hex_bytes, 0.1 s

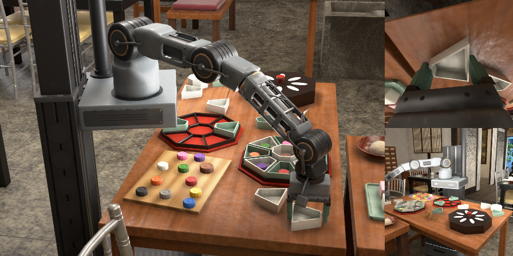R 270 806 1203, 0 100 -1, -98 0 19, 76. Base. Camera 834, -1 42 91, 100 2 0

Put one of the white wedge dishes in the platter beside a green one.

8008008048008008004A7800800800
